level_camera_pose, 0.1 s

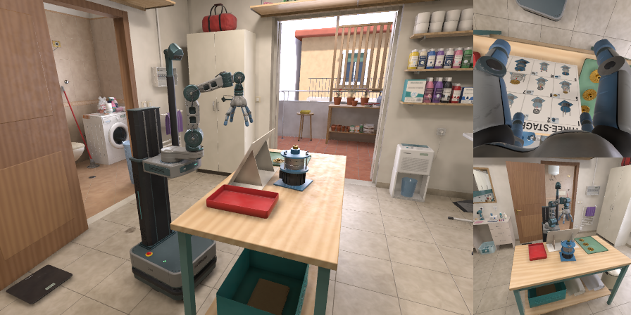R 11 268 1621, 0 100 -1, 86 1 52, 160, tips 0 -93 158, 93 0 158, 0 93 158, -93 0 158. Base. Camera 585, 0 29 96, 100 1 0
R503567655500600499586501552160t500500500i500500500m500500500r500500500 B500500500

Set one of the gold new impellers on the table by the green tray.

R508573672501600500593499537160
